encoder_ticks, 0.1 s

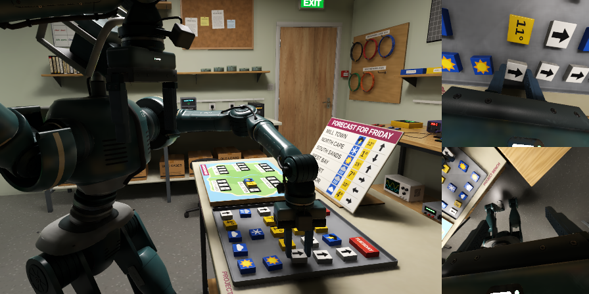R joints 153 45 -118 104 -46 100 -128, 358 -214 366, 0 0 -100, 0 -100 0, 110. L joints 93 8 -111 60 -77 74 -15, 566 47 35, 1 0 -100, 90 43 1, 35. Torso joints 393. Base. Camera 648 -583 433, -40 89 -22, 92 40 -2
3783,2559,700,3231,1530,3182,590,110,3112,2140,787,2728,1175,2890,1875,35,393,0,0,2048

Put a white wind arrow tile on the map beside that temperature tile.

3783,2558,700,3232,1530,3182,590,110,3143,2170,795,2775,1182,2908,1889,27,393,0,0,2048
